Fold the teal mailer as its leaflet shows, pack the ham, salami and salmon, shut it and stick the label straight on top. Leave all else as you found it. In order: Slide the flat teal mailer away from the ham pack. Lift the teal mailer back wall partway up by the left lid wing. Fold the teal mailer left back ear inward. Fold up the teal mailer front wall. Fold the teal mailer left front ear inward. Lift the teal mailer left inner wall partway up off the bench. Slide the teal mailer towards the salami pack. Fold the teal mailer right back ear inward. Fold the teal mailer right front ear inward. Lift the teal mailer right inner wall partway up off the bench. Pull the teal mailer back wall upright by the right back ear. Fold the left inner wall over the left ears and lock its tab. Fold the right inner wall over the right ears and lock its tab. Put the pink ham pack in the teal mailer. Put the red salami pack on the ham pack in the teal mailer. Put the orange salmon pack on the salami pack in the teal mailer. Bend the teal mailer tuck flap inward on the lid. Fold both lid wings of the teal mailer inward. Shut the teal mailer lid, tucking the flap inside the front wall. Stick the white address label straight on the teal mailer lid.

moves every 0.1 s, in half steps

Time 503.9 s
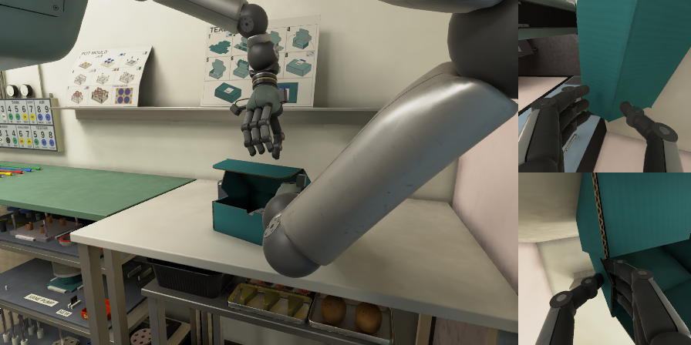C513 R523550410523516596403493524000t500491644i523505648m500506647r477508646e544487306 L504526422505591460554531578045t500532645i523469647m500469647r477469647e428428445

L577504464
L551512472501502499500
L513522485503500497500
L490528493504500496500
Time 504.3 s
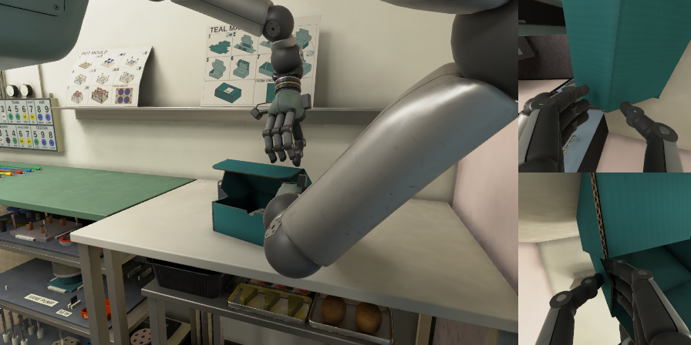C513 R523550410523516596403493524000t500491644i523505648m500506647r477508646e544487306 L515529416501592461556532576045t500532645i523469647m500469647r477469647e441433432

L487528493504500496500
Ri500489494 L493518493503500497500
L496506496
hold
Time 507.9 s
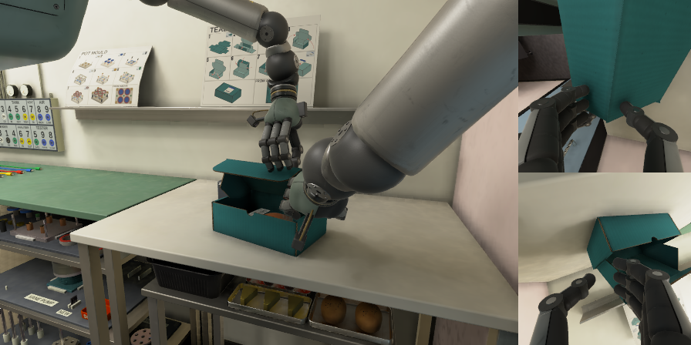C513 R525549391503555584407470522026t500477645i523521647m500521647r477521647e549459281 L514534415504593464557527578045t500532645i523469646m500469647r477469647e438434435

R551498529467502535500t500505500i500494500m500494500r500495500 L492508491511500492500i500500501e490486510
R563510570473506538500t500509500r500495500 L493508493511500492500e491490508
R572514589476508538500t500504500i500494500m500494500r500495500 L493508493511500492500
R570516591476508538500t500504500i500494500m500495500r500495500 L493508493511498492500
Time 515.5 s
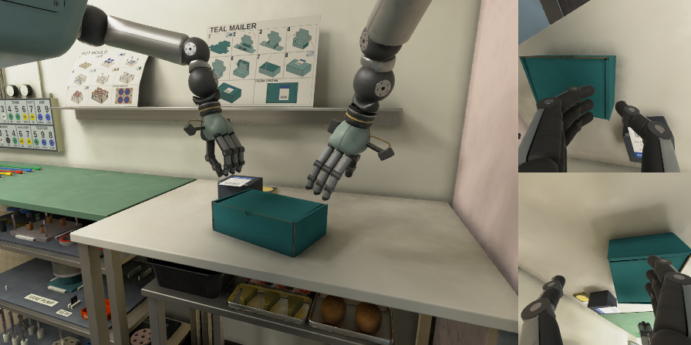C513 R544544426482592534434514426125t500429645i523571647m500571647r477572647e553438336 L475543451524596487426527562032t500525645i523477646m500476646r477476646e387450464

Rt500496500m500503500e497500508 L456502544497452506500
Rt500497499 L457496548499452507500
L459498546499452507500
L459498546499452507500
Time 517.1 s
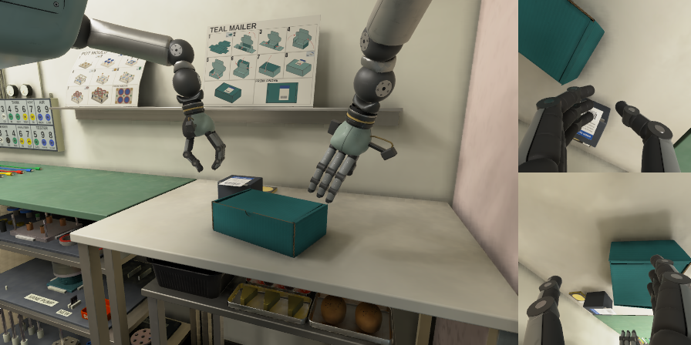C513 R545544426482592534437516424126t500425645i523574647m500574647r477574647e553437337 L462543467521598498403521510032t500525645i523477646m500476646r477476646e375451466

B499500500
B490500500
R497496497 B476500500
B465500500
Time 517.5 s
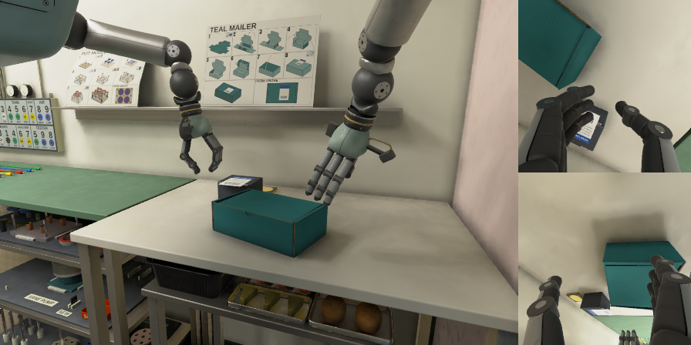C513 R542545422482593533437515424126t500425645i523574647m500574647r477574647e550437332 L459544463521598497403521510032t500525645i523477646m500476646r477476646e372451462

B465500500
B475500500
R503502503
hold
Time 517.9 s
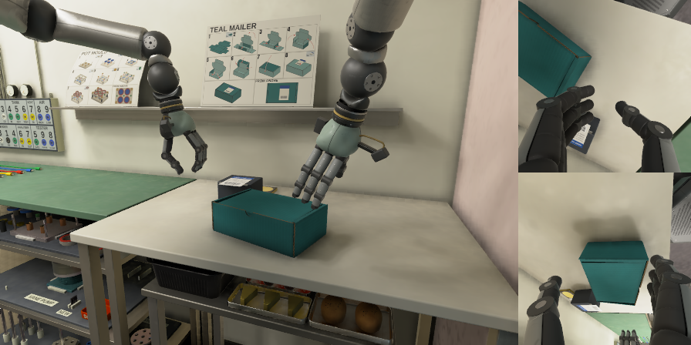C513 R535543411483592535437517424126t500425645i523574647m500574647r477574647e544437324 L451542453522598499403522510032t500525645i523477646m500476646r477476646e366451453

R511512517497500500500
hold
hold
hold
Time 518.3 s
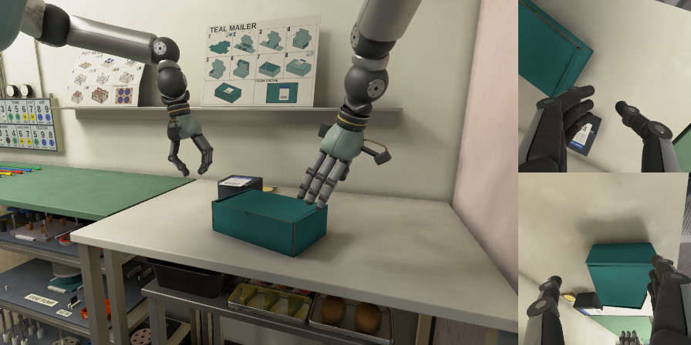C513 R537544415483593533437516424126t500425645i523574647m500574647r477574647e544437324 L454544456521598498403521510032t500525645i523477646m500476646r477476646e367451453

hold
hold
hold
hold
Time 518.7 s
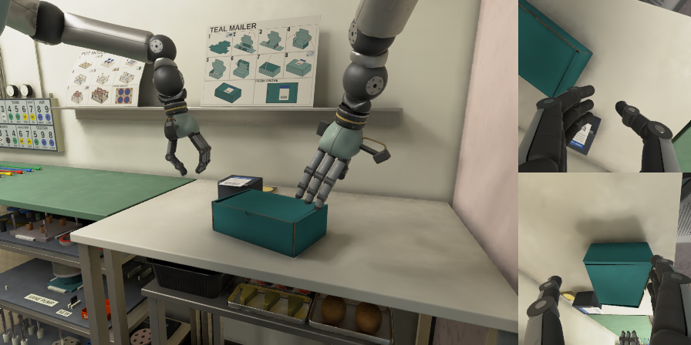C513 R536544414483593534437516424126t500425645i523574647m500574647r477574647e544437324 L453543455521598498403521510032t500525645i523477646m500476646r477476646e366451453

L506500506501498499500
L511496509503496497500
L514496509509484492500
L514500509516474485500
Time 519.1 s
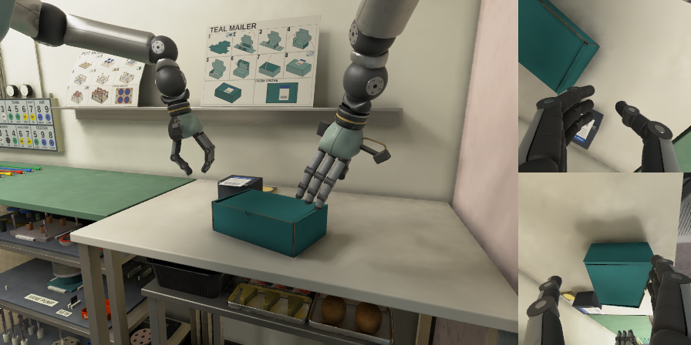C513 R536544414483593534437516424126t500425645i523574647m500574647r477574647e544437324 L456543457524597502403524505032t500525645i523477646m500476646r477476646e367452453

L513502510517468480500
L514500511517468480500
R499498499 L515502513518468482500
L517502511518468482500
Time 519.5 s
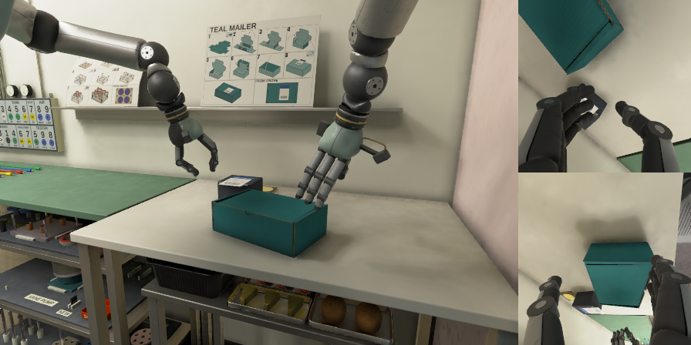C513 R536544414483593534437516424126t500425645i523574647m500574647r477574647e544437324 L460544460534592521408537486032t500525645i523477646m500476646r477476646e363456453

L517502509520466480500
L517500509520468480500
L516502507517468480500e518518496
L516502510517468480500e521520496
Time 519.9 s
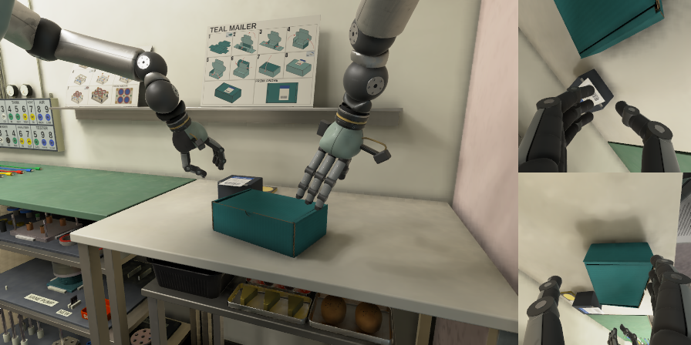C513 R536544413483593534437516424126t500425645i523574647m500574647r477574647e544437324 L464544463539580545422555469032t500525645i523477646m500476646r477476646e365461452

L517502511518468482500
L518502510518468482500
L518502510518468482500
L518502510518468482500
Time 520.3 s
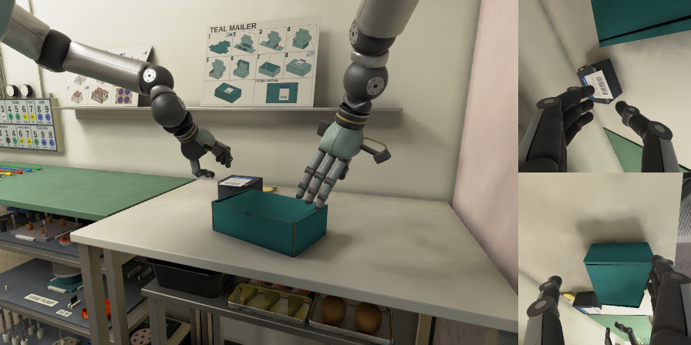C513 R537544414483593534437516424126t500425645i523574647m500574647r477574647e544437324 L469545466535568564440569460032t500525645i523477646m500476646r477476646e371468450

L518502510518468482500
L517502509517468480500
L510504504506472477500
L500506500494478475500
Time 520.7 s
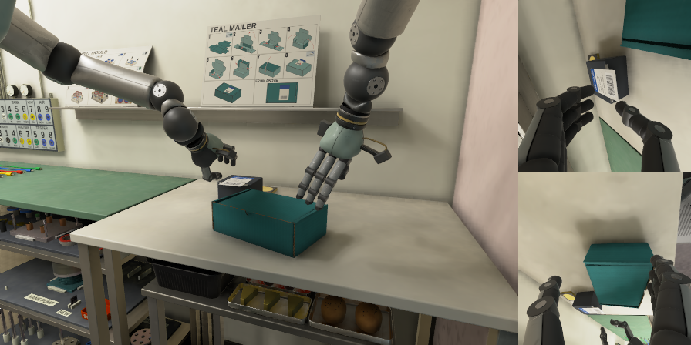C513 R537544413483593534437516424126t500425645i523574647m500574647r477574647e544437324 L472546468529558576461580454032t500525645i523477646m500476646r477476646e378476446

L496506501492482475500
L496506499493486479500
L497502497496490484500
L499500499497494489500
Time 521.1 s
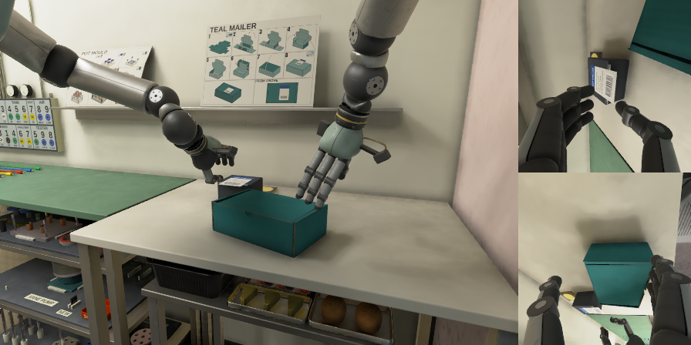C513 R536544414483593534437516424126t500425645i523574647m500574647r477574647e544437324 L471547468530557576478582447032t500525645i523477646m500476646r477476646e376477445

hold
L499498499499498499500
Le508498500
hold
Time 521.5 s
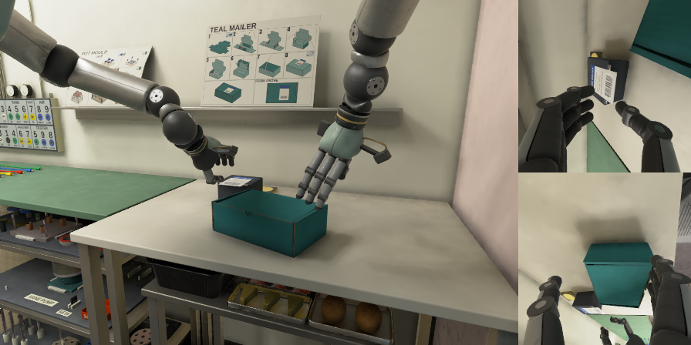C513 R537544414483593534437516424126t500425645i523574647m500574647r477574647e544437324 L471547468529558576480582446032t500525645i523477646m500476646r477476646e376477445

hold
L499520504503500500500
L503538511504500499500
L504544516506500497500
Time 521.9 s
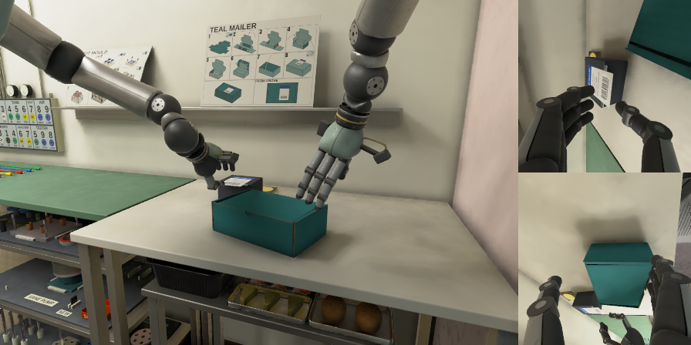C513 R536544413483593534437516424126t500425645i523574647m500574647r477574647e544437324 L472553470530556578480583448032t500525645i523477646m500476646r477476646e379475446

L506542517506500497500
L506536523504500499500
L510528530504502499500
L513516535506502497500
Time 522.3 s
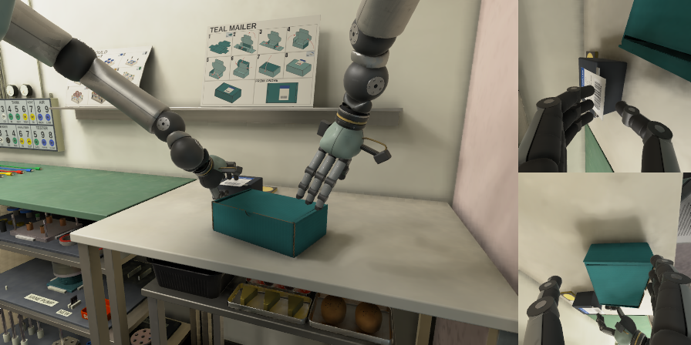C513 R537544414483593534437516424126t500425645i523574647m500574647r477574647e544437324 L475560476531552580481585451032t500525645i523477646m500476646r477476646e386474445

L513506538506500497500
L507502524
hold
hold
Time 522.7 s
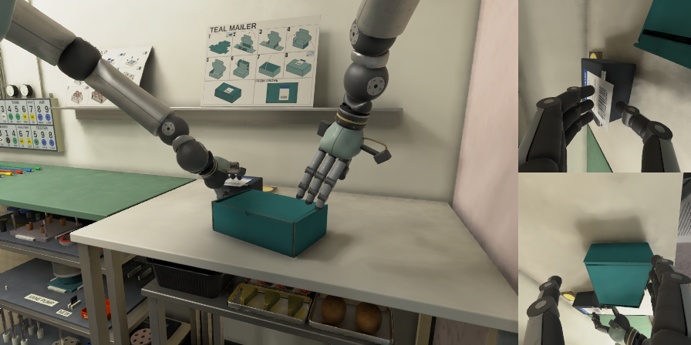C513 R537544414483593534437516424126t500425645i523574647m500574647r477574647e544437324 L476561481531550581482586453032t500525645i523477646m500476646r477476646e389473444

Lt500498500i500501500m500501500r500501500
Lt500495500i500504500m500504500r500505500
Lt500495500
Lt500495500i500504500m500504500r500505500
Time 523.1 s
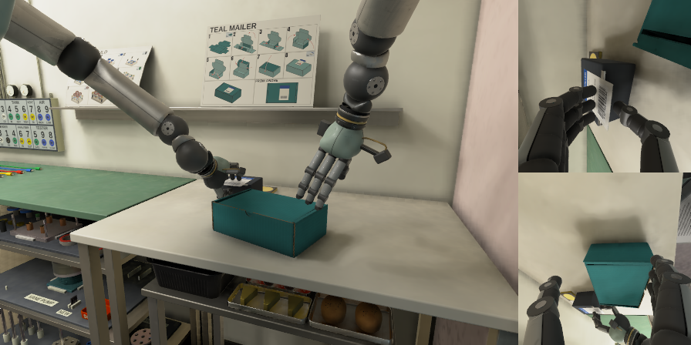C513 R537544413483593534437516424126t500425645i523574647m500574647r477574647e544437324 L476561480531550581482586453026t500522645i523479646m500479646r477480646e389473444

Lt500495500i500504500m500504500r500505500
Lt500495500i500504500m500504500r500505500
Lt500495500i500504500m500504500r500505500
Lt500495500i500504500m500504500r500505500
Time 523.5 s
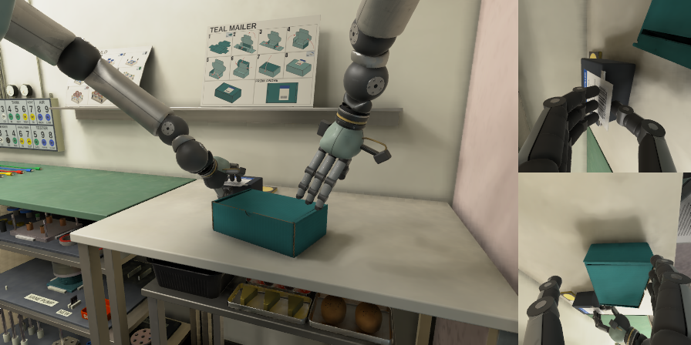C513 R537544414483593534437516424126t500425645i523574647m500574647r477574647e544437324 L476561480531550581482586453015t500516645i523484646m500484646r477486647e389473444

Lt500495500i500504500m500504500r500505500
Lt500495500i500504500m500504500r500505500
Lt500495500i500504500m500504500r500505500
Lt500495500i500504500m500504500r500505500
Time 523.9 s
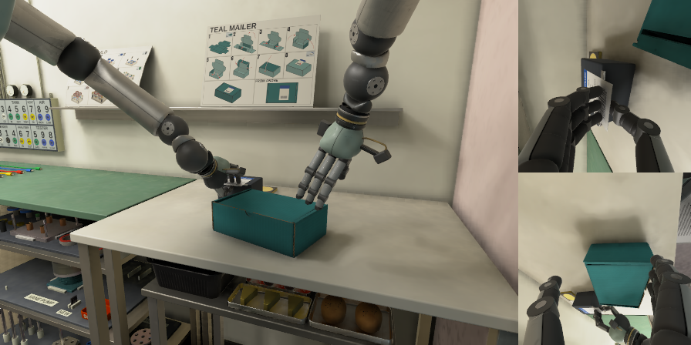C513 R537544414483593534437516424126t500425645i523574647m500574647r477574647e544437324 L476561480531550581482586453005t500511645i523489646m500488646r477491647e389473444

Lt500495500i500504500m500504500r500501500
Lt500500499i500504500m500504500
L497498500t500501499i500504500m500504500r500500499
Lt500497499i500500499m500500499r500503499
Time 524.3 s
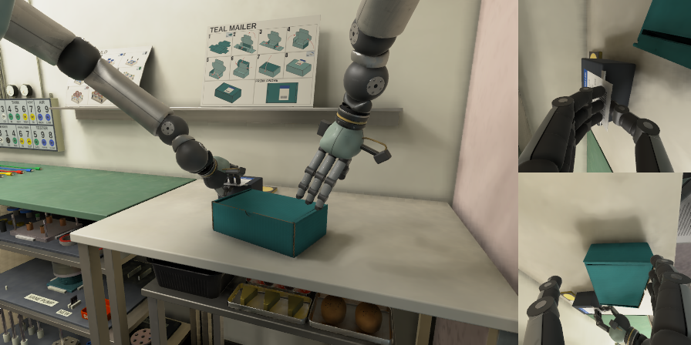C513 R537544413483593534437516424126t500425645i523574647m500574647r477574647e544437324 L476561480531550581482586453002t500511645i523492647m500492647r477491647e389473444

Lt500492498i500500499m500500499r500504499
Lt500489496i500502499m500501499r500505498
L497496500i500504499m500504499r500506498
L497492500i500505498r500507497e506496500
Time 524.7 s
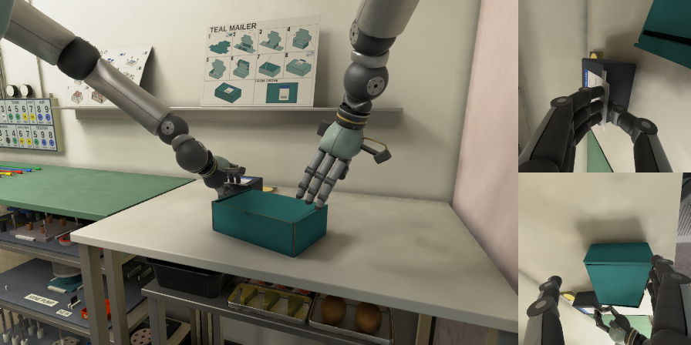C513 R537544413483593534437516424126t500425645i523574647m500574647r477574647e544437324 L476560480531550581482587453000t500507645i523491646m500491646r477491647e389473444

L496486499e503492503
L497480497
L496474496m500504498
L496466493m500505498
